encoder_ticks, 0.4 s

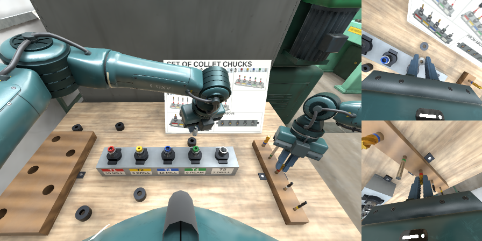R joints 92 71 -107 111 -81 82 -113, 356 -318 73, -23 12 -97, -49 -87 0, 8. L joints 99 3 -101 92 -100 85 -72, 455 -47 143, 32 11 -94, 30 -95 -1, 17. Torso joints 435. Base. Head 0 44. Camera 112 0 507, 72 0 -69, 0 -100 0
3094,2858,835,3310,1130,2979,760,8,3173,2080,894,3098,906,3013,1229,17,435,0,0,2048,2048,2548

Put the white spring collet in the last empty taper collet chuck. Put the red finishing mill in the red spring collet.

3094,2858,835,3310,1130,2979,760,0,3173,1928,919,3027,929,3049,1302,9,435,0,0,2048,2048,2548
